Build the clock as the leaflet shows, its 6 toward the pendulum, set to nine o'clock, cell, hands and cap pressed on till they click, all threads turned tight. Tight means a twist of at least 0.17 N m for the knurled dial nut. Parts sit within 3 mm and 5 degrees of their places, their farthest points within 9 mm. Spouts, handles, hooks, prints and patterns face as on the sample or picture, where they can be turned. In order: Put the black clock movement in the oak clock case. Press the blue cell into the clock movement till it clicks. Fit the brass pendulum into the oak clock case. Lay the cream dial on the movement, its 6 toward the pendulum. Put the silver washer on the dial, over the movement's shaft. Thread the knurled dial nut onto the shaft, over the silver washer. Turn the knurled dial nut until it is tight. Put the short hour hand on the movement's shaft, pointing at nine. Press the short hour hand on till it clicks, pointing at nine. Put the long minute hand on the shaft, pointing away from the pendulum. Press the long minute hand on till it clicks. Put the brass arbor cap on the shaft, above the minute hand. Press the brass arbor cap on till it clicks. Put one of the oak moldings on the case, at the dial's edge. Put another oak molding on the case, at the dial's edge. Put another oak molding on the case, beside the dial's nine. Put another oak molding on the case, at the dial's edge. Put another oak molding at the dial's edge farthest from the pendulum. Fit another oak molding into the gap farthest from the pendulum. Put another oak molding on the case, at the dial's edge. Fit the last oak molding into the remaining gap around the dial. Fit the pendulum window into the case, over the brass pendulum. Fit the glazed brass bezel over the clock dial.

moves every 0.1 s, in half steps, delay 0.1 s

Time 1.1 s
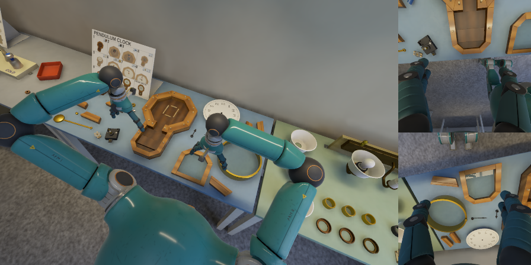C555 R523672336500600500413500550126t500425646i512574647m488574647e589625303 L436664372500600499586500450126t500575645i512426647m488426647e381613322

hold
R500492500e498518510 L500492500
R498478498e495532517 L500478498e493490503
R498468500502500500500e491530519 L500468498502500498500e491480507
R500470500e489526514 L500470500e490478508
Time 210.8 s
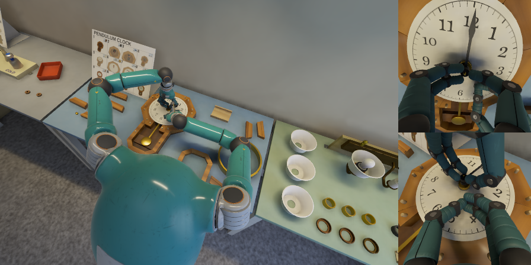C555 R476710425473564572594499535000t500495645i512506646m488503645e560680356 L470711437500600500593500462007t500515630i512491630m488492631e402650406

hold
L502504502500498500500i500504498
L502508502500496500500
L500510502
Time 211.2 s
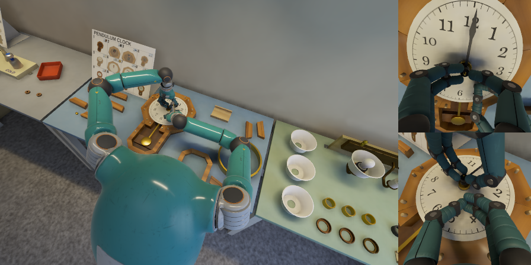C555 R476710425473564572594499535000t500495645i512506646m488504645e560680356 L470711437500600500593500463007t500515630i512491630m488491631e402651406

L500512502i500505497m500504498
Lt500495498m500505498
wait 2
L502506502t500496499m500504499
L502500502498498500500i500504498
L502500502498490500500t500497499
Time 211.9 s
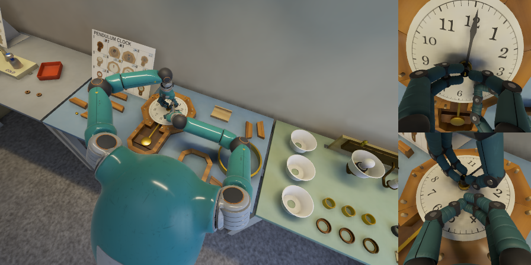C555 R476710425473564572594499535000t500495645i512506646m488504645e560680356 L470711437500600500593500464007t500515629i512491630m488491630e402651406

L502500502500482500500i500504498
L502500502500486500500m500504498
Li500503498
hold
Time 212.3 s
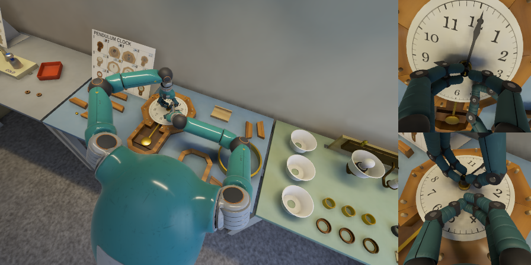C555 R476710425473564572594499535000t500495645i512506646m488504645e560680356 L470711437500600500596500472006t500514630i512491630m488491631e402651406

Lm500504498
Lt500498500i500502499m500503499
Lt500499500i500501500m500501500
Lt500501500i500499500m500499500
Lt500503500i500498500m500498500
Lt500504500i500496500m500496500
L500502502t500505500i500495500m500495500
Lt500502500i500493500m500492499
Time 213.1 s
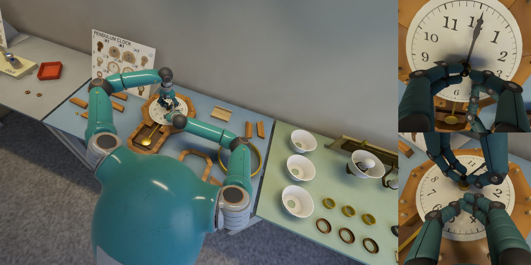C555 R476710425473564572594499535000t500495645i512506646m488503645e560680356 L470711437500600500596500473011t500517630i512489631m488489631e402651406

Li500495500m500495499
hold
hold
hold
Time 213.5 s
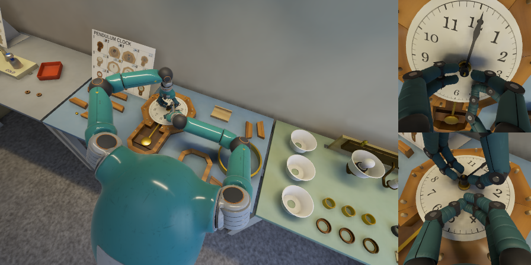C555 R476710425473564572594499535000t500495645i512506646m488503645e560680356 L470711438500600500596500473019t500519630i512483631m488482631e402651406

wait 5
R501502496
R504490490
R507478485m500499500
R507468483
R508466479
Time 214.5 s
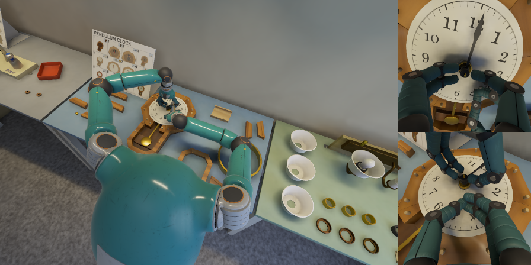C555 R476708424473564572594499535000t500495645i512506646m488504646e561680356 L470711438500600500596500473019t500519630i512483631m488482631e402651406

R508466475e514482500 L500500500
R512458466e520476501 L500490500
R520448455e524474500 L498478500
R527450448499498496500e531474497 L488476498500498500500
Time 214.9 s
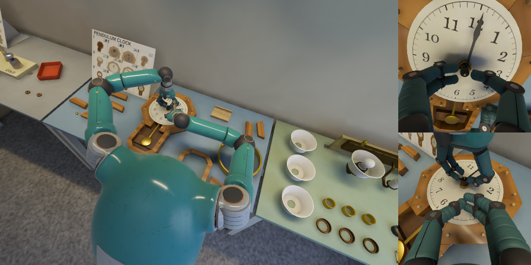C555 R479698416473564572594499535000t500495645i512506646m488504646e566674356 L470709438500600500596500473019t500519630i512483631m488482631e402650406

R537456448497494491500e538468492 L472480497500496500500
R556468445495486481500e555458485 L444494496500494500500
R575476440491478472500t500502499m500498499e572448474 L417504498500490500500
R588482436489472468500e580446461 L397510494500486500500
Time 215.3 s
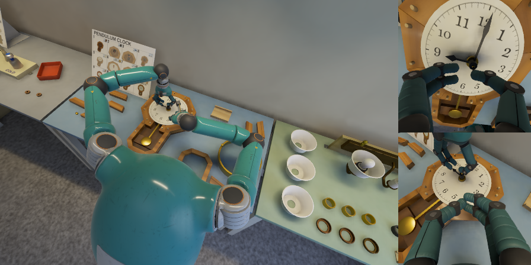C555 R489690404475568569590491542000t500495645i512506646m488504646e578666352 L461706437500600500597500476019t500519630i512483631m488482631e392647402

R594484435488468465500e583444452 L385510494500484500500
R598488436488466465500e584446439 L377512493498484500500
R596486435488464465500 L377510493498484500500
R596486435485464467500 L379510493500484500500
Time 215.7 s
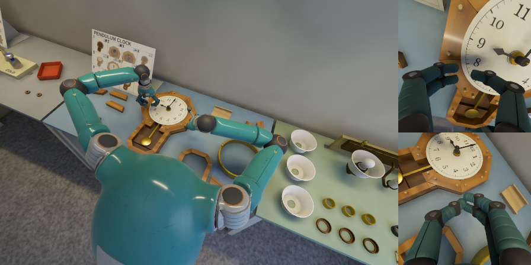C555 R507687391478578559576476560000t500495645i512506646m488504646e592657344 L439708436500600500599500486019t500519630i512483631m488482631e378643393

R596488435485464469500 L381512494500484500500
R596488437485462471500 L381512494500484500500
R596486437484460473500 L379512493500484502500
R596486435484460475500t500503500m500498500 L379510493500484502500
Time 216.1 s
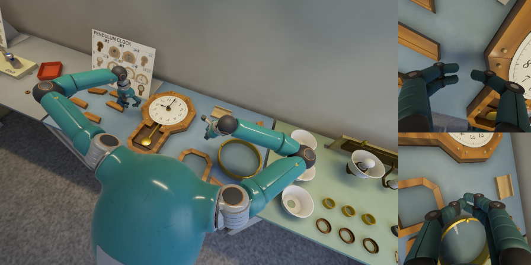C555 R529684377484588545549468581000t500495645i512506646m488504646e607647325 L413710434501600500600499499019t500519630i512483631m488482631e365635379

R598488436484460477500 L379510493500484500500
R596488437483460479500 L381510494500484500500
R596488437481460479500t500502499 L379512493498482500500
R596488437481458480500t500501499e506458394 L379512493500484500500
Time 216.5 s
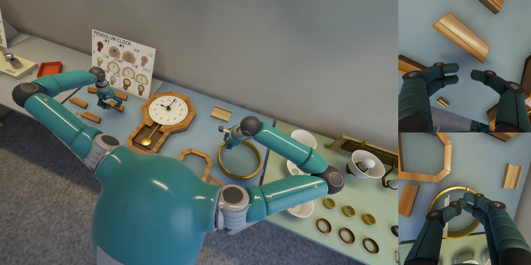C555 R552681360489595528513473595000t500496645i512506646m488504647e616637295 L383713433501600500599499513019t500519630i512483631m488482631e360626366

R596486435481456482500m500498499 L379512493500484502500
R596486435482456485500t500502499 L379510493500484502500
R596488437482456485500m500498499 L381510494500484500500
R587490444482460487500i500499500 L392510493500486500500
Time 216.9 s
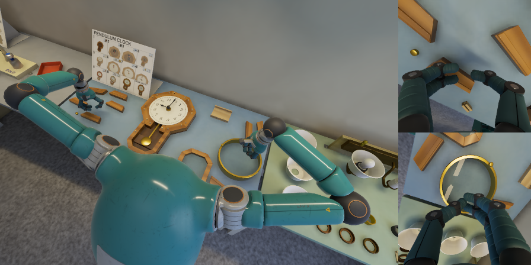C555 R571678348494599515484485597000t500496645i512506646m488504647e615630278 L360715431500600500597500524019t500519630i512483631m488482631e359625364

R573492452483466491500 L403510495500486502500
R555494465487474494500 L427506498500490502500
R535496476490482496500 L452504498500494500500
R516498489 L476502498
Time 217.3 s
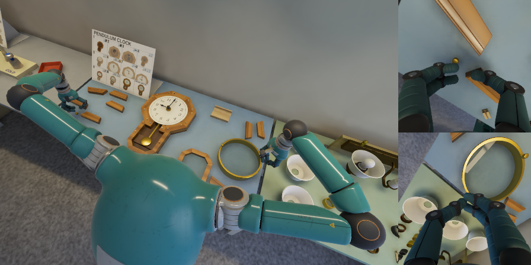C555 R588676336499600501457498590000t500496645i512506646m488504647e611624265 L338717430501600500594499534019t500519630i512483631m488482631e359628366

R507500497
R502500500500500498500
hold
hold
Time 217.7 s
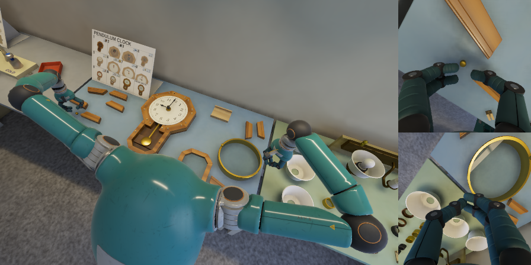C555 R589676335500600500455500589000t500496645i512506646m488504647e611624264 L336717430501600500594499534019t500519630i512483631m488482631e359628366

hold
hold
L498514500
L496526501
L496530501500500502500
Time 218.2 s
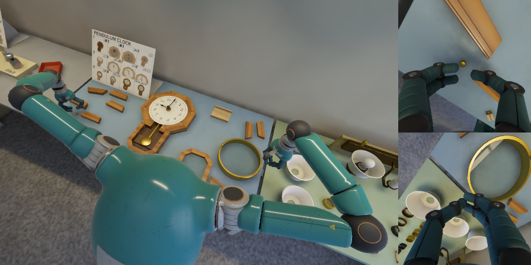C555 R589676335500600500455500589000t500496645i512506646m488504647e611624264 L336719430501600500594500534019t500519630i512483631m488482631e359630367

L498528500
L500524500
L500520500
L500520500
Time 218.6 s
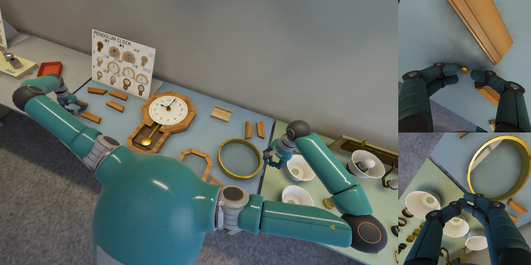C555 R589676335500600500455500590000t500496645i512506646m488504647e611624264 L335724430500600500594500534019t500519630i512483631m488482631e359632369

L500518500
L500510500
hold
hold
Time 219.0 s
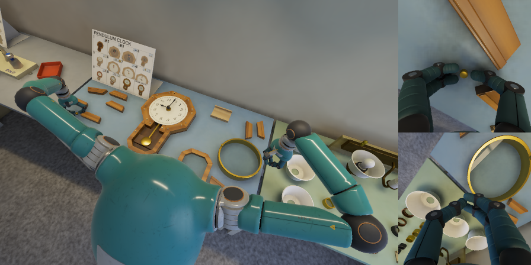C555 R589676335500600500455500590000t500496645i512506646m488504647e611624264 L335727430500600500594500534019t500519629i512483631m488482630e359633369

Lt500495500i500504500m500504500
Lt500494500i500505500m500505500
hold
Lt500497500i500505500m500505500
Lt500498500i500505500m500504500
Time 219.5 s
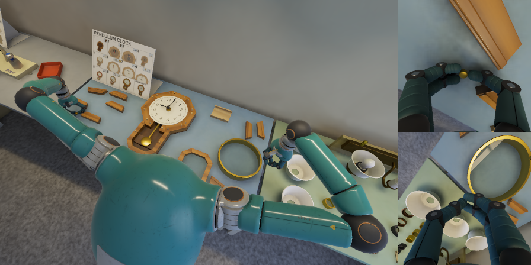C555 R589676335500600500455500590000t500496645i512506646m488504647e611624264 L335727430500600500594500534009t500513629i512487630m488487630e359633369

Lt500498501m500504501
Lt500502501i500504501m500499501
Lt500501500i500499500m500501500
Lt500500499i500500499m500501499
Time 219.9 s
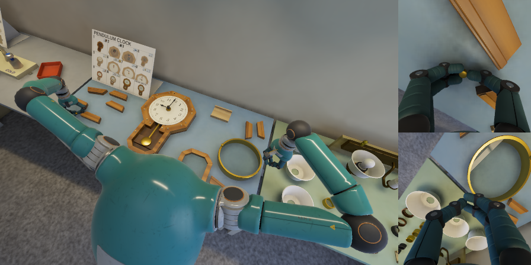C555 R589676335500600500455500590000t500496645i512506646m488504647e611624264 L335727430499600500594501534006t500513629i512491631m488489631e359633369

Lt500499499
Lt500498500i500501500m500501500
L502504500t500498500
hold
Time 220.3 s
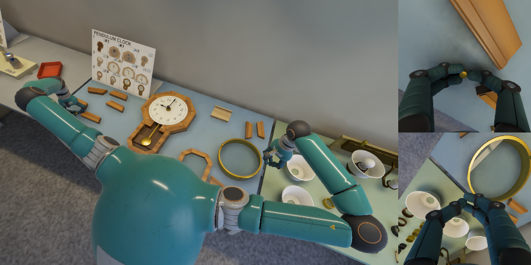C555 R589676335500600500455500590000t500496645i512506646m488504647e611624264 L335727430499600500594501534006t500513629i512491630m488489630e359633369

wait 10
L502498500
L502490500
L500484500
L500480500m500503499
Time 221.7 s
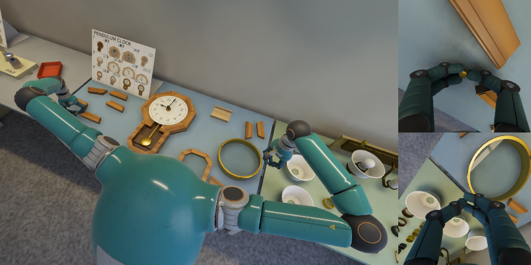C555 R589676335500600500455500590000t500496645i512506646m488504647e611624264 L335726430500600500594500534005t500512629i512491630m488489631e359632368

L500476500
L500466500
L500446500
L500424500
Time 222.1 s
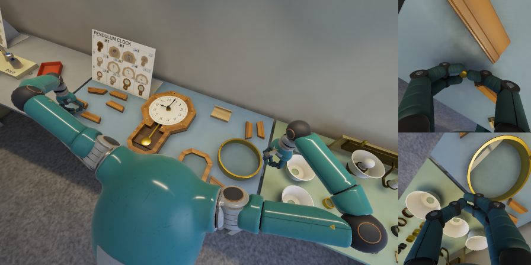C555 R589676335500600500455500590000t500496645i512506646m488504647e611624264 L335719430500600500594500534005t500512629i512491630m488489631e359628366

L500412500
L500414500
L498434500
L498456500
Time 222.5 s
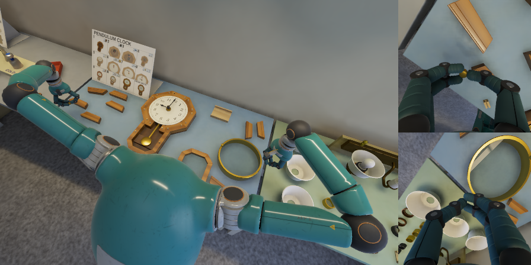C555 R589676335500600500455500590000t500496645i512506646m488504647e611624264 L335701430499600500594500534005t500512629i512491630m488489631e359622362

L500480500
hold
hold
hold
B499499493
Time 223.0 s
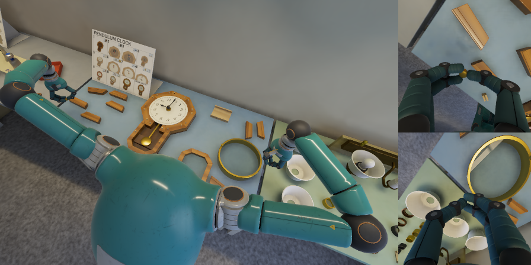C555 R589676335500600500455500590000t500496645i512506646m488504647e611624264 L335697430500600500594500534005t500512629i512491630m488489631e360622362

B497496479
L502498500 B494493462
B492491448
B491490439
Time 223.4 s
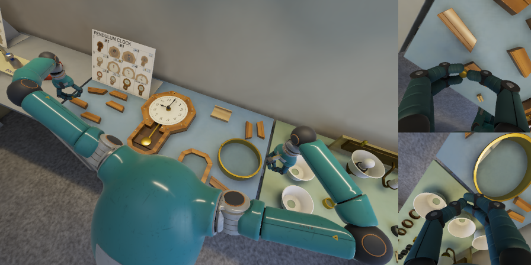C555 R594676324500600500463500593000t500496645i512506646m488504647e609624247 L348697439500600500596500526005t500512629i512491630m488489631e369622370

B490489434
B489488432
B490489434
B491490441
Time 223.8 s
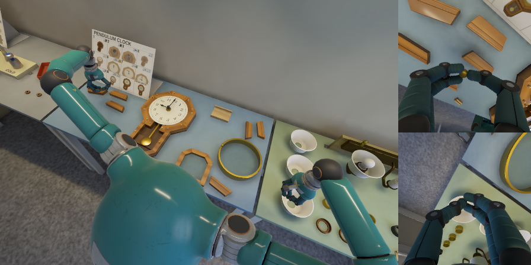C555 R601676293500600500482500598000t500496645i512506646m488504647e600624215 L384697455500600500600500507005t500512629i512491630m488489631e390622384

B493492452
B495494466
B497497481
hold
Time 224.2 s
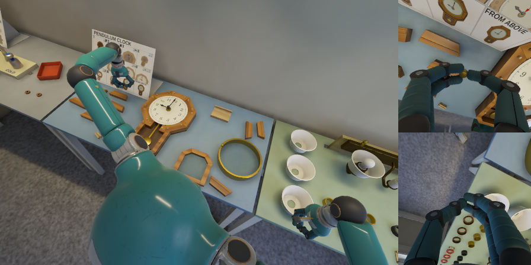C555 R602676273500600501495499600000t500496645i512506646m488504647e594624200 L407697461499600500600501494005t500512629i512491630m488489631e402622389

hold
hold
hold
hold
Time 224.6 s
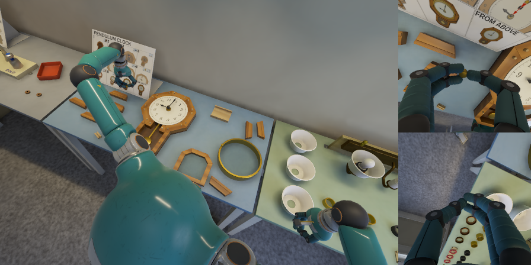C555 R602676272500600500496500600000t500496645i512506646m488504647e593624198 L408697462500600500600500493005t500512629i512491630m488489631e403622389

hold
hold
hold
L515502495
L533504487
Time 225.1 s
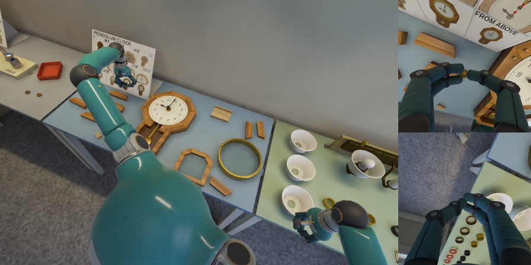C555 R602676272500600500496500600000t500496645i512506646m488504647e593624198 L409697462500600500600500493005t500512629i512491630m488489631e403622389

L557508477
L576510471
L594512463
L602514461
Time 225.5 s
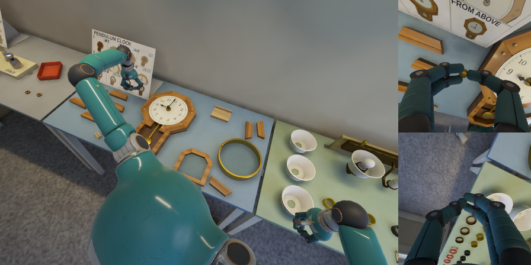C555 R602676272500600500496500600000t500496645i512506646m488504647e593624198 L423699456499600500600501493005t500512629i512491630m488489631e403619388

L607514458
L607514458
L606514460500500498500
L606514460
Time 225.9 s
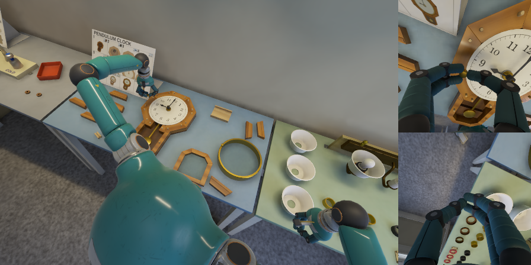C555 R602676272500600500496500600000t500496645i512506646m488504647e593624198 L443702448499600500600501493005t500512629i512491630m488489631e404620389

L598512462
L587512466
L563508474
L542506483
